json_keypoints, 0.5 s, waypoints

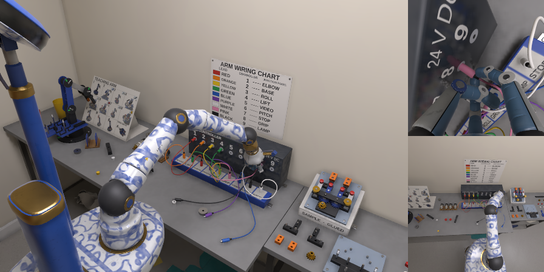R 735 -140 914, 43 -3 -90, -90 4 -43, 15, tips 0 28 102, 9 2 144, -9 3 143. Base. Camera -373 -681 1841, 67 52 -53, 62 -79 1
{"arm": {"points": [683.4, -136.3, 1022.5, 750.9, -140.5, 921.8, 719.4, -139.1, 906.7], "thumb": [0.0, 28.2, 102.2], "index": [9.0, 2.0, 144.4], "middle": [-8.6, 2.5, 143.4]}, "base": [0.0, 0.0, 0.000]}

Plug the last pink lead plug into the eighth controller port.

{"arm": {"points": [683.3, -136.2, 1022.5, 757.1, -140.6, 924.9, 713.5, -138.7, 903.9], "thumb": [0.0, 28.1, 101.3], "index": [17.8, 6.9, 143.2], "middle": [-17.7, 7.3, 142.4]}}
